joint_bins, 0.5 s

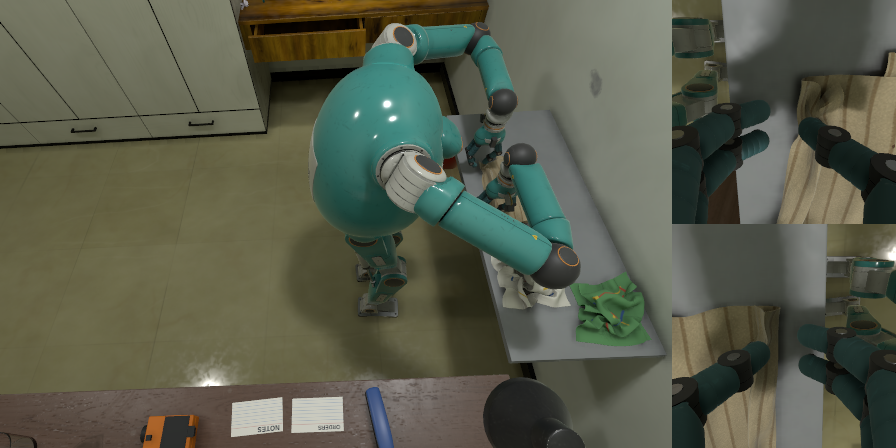R joints 72 52 -70 130 -104 90 92, 308 -116 880, 0 0 -100, -100 1 0, 18, tips 0 -18 145, 12 17 146, -12 17 146. L joints 72 45 -69 126 -105 91 93, 317 81 879, 0 -2 -100, 100 1 0, 19, tips 0 19 145, 12 -17 147, -12 -18 147. Torso joints 483. Base. Camera -124 -741 1840, -3 53 -85, 100 -2 -5

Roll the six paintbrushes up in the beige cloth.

130 129 130 129 132 130 129 37 128 128 128 128 128 128 128 128 128 130 129 130 129 131 130 129 38 128 128 128 128 128 128 128 128 128 128 128 128 128
